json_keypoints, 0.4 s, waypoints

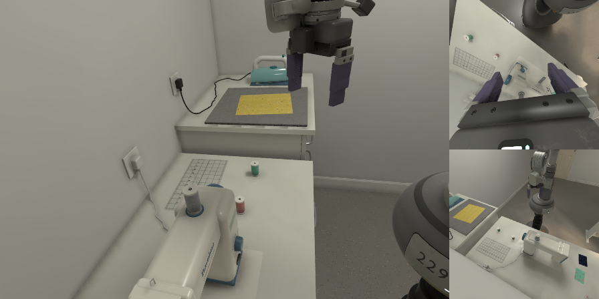R 268 -264 1229, 0 0 -100, 0 100 0, 94. Camera 642 80 1417, -38 -76 -53, -86 50 -10
{"arm": {"points": [268.1, -263.6, 1348.8, 268.1, -320.6, 1228.8, 268.0, -206.6, 1228.8]}}

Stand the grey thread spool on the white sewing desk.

{"arm": {"points": [268.1, -263.8, 1337.7, 268.1, -320.9, 1217.7, 268.1, -206.9, 1217.7]}}
